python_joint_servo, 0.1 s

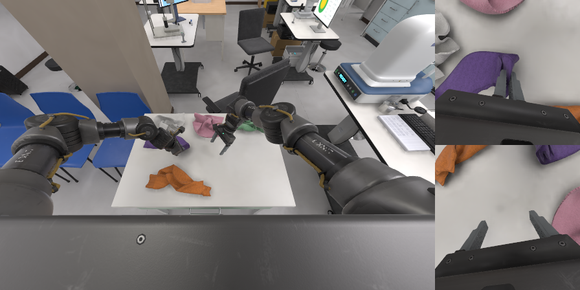R joints 69 -6 -115 29 -54 40 13, 552 1 850, -28 45 -85, 85 53 0, 88. L joints 67 35 -104 94 -40 -29 78, 544 202 853, 34 -18 -92, -82 -55 -19, 7. Torso joints 872. Base. Camera 119 0 1553, 53 0 -85, 0 -100 0
right.servo_j([1.206, -0.111, -2.011, 0.502, -0.937, 0.692, 0.225])
right.gripper.move(0.088)
left.servo_j([1.165, 0.617, -1.813, 1.634, -0.703, -0.509, 1.357])
left.gripper.move(0.007)
torso.move(0.872)
base.move(0.000, 0.000, 0.000)

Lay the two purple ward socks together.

right.servo_j([1.206, -0.110, -2.010, 0.503, -0.937, 0.691, 0.225])
left.servo_j([1.180, 0.624, -1.785, 1.587, -0.744, -0.377, 1.372])
